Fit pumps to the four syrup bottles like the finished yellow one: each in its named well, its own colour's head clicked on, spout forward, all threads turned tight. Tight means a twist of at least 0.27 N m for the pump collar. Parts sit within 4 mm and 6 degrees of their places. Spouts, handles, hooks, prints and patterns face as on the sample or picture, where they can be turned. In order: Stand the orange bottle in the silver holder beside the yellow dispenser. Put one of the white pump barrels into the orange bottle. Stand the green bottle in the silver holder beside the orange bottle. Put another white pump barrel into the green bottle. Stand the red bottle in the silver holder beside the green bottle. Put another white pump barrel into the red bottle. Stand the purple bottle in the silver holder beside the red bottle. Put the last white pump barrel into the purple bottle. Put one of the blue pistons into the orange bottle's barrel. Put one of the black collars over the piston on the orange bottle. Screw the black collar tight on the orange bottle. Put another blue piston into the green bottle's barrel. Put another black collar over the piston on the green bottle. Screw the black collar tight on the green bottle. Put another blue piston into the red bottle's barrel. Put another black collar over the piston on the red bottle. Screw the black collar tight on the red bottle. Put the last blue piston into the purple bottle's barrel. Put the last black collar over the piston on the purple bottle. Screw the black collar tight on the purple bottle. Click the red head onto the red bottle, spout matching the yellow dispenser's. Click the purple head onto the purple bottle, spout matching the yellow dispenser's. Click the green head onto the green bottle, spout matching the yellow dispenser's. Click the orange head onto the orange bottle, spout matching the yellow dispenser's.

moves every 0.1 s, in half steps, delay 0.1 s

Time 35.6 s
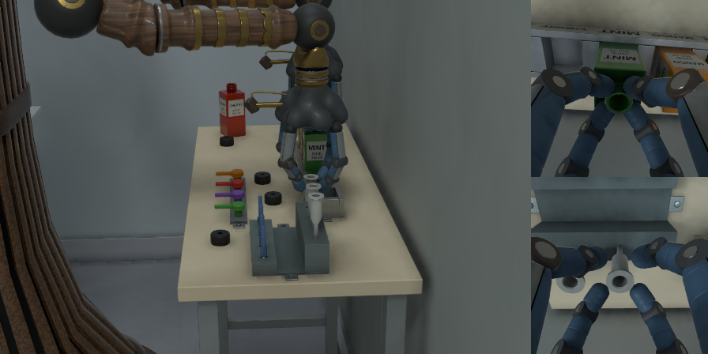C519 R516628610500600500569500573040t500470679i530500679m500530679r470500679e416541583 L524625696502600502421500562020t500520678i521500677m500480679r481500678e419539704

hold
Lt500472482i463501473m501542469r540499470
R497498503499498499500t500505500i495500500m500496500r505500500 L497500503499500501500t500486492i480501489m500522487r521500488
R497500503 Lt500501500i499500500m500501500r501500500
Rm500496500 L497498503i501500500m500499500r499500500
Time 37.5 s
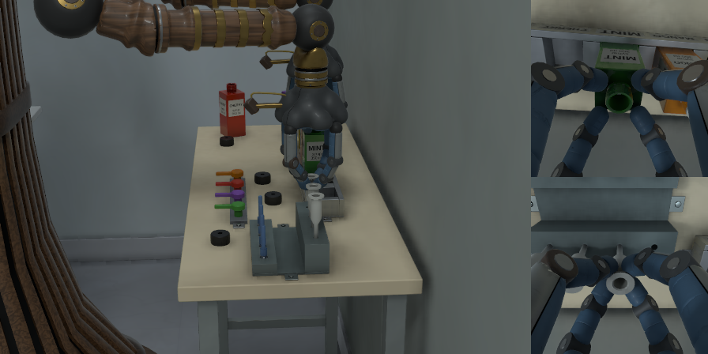C519 R516628610500600500568500573014t500484678i517500679m500518679r484500678e416541584 L524625695501600501421500562041t500530679i530500679m500470679r470500679e420539704

R497484503 L497484503
R497468500 L497470503
R497444500e508492485 L497450503500498500500e499496487
R497426503e509490481 L493434507500496500500e496496487
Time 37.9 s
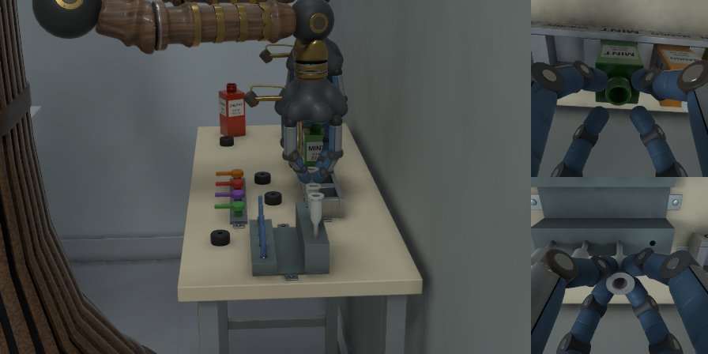C519 R516623610500600500568500573014t500484678i517500679m500518678r484500678e415541583 L524620696502600501421500562041t500530679i530500679m500470679r470500679e419539704

R497424508 L476438519500496500500
R498430518 L457452539500496500500
R502442550 L440474559500494500500
R504454580 L428490573499492501500
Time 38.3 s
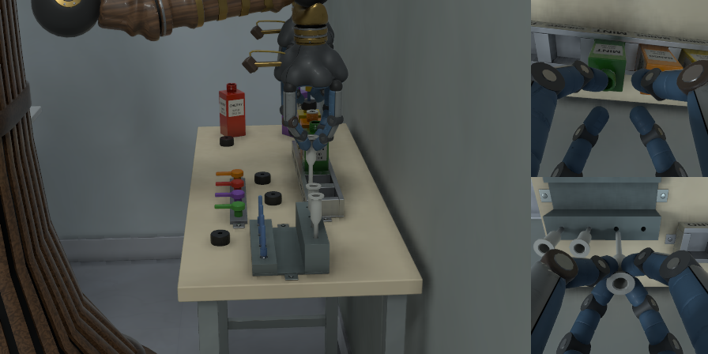C519 R517607613501600500568499573014t500484678i517500679m500518678r484500678e416540581 L518608701503600502419501559041t500530679i530500679m500470679r470500679e413542706

R505464598 L427500580500492503500
R506468602e554488521 L429504586500492503500
R506472605 L433504587499492501500
R506472602 L439504590499492501500
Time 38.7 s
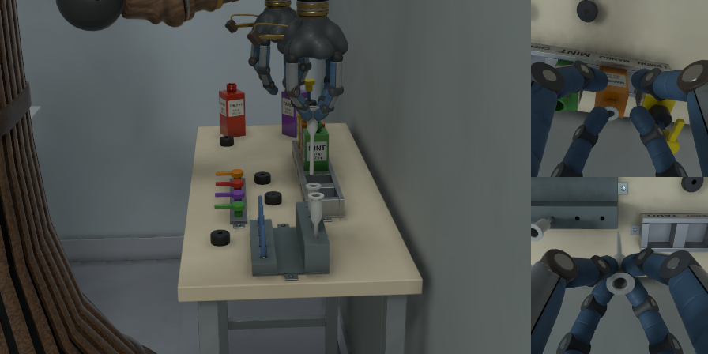C519 R518600634500600499568501573014t500484678i517500679m500518678r484500678e425539585 L503607718502600502416501554041t500530679i530500679m500470679r470500679e400549724

R505472604 L440504592498492504500
R506472605 L443504595497490503500e459500607
R506472605 L446504595499490501500e458492605
R508470604 L448504598499490501500e457488590
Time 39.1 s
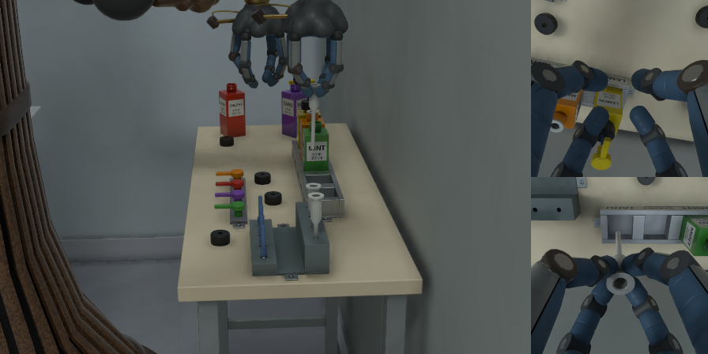C519 R521593660500600499568501573014t500484678i517500679m500518678r484500678e440535595 L490608741502600501412501548041t500530679i530500679m500470679r470500679e386550756

R506470602 L450504597499490501500e457486571
R505472601 L453502597499492501500e457486560
R505474598 L455502597499492501500e461486549
R505478595 L460500599499492501500e465486539
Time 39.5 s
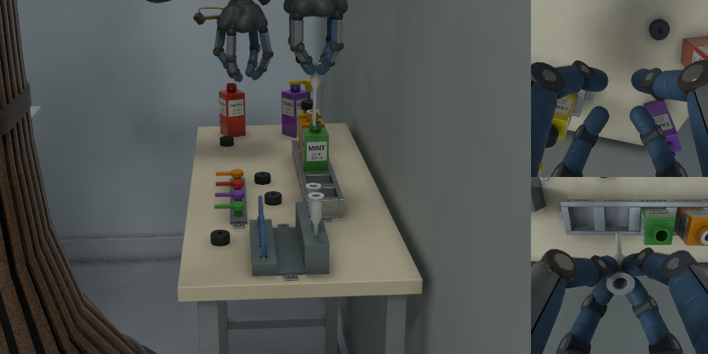C519 R522588680500600499568501573014t500484678i517500679m500518678r484500678e450531603 L482609759501600501409501542041t500530679i530500679m500470679r470500679e378547769

R504490580 L467500597500492500500e472488531
R501504558 L472502598500492500500e479490524
R501516528 L477502597501492501500e491492519
R500520506 L483504588501494501500
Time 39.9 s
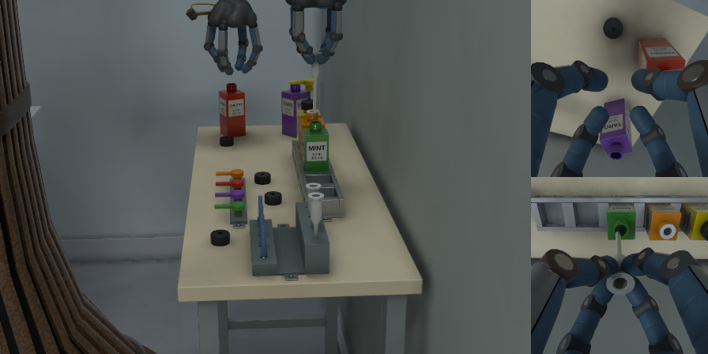C519 R524587696500600499568501573014t500484678i517500679m500518678r484500678e459526614 L475610782501600500407501537041t500530679i530500679m500470679r470500679e370544777

R497514494 L487514569500496500500
L490522549500496500500
L493524528
L495522507
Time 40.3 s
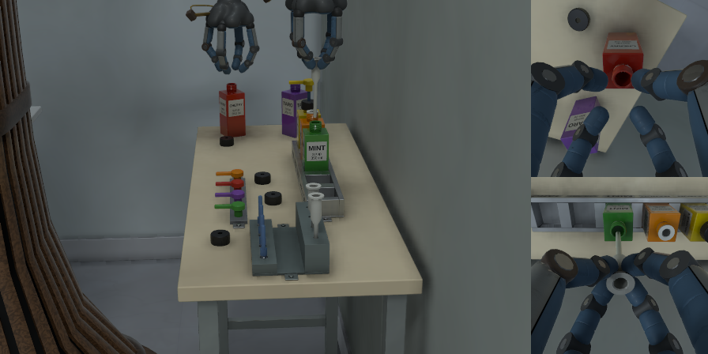C519 R524590696500600499568500573014t500484678i517500679m500518678r484500678e458526615 L473613796500600499406500533041t500530679i530500679m500470679r470500679e370543780

L499512499
L497502497
L497498497501498499500
hold
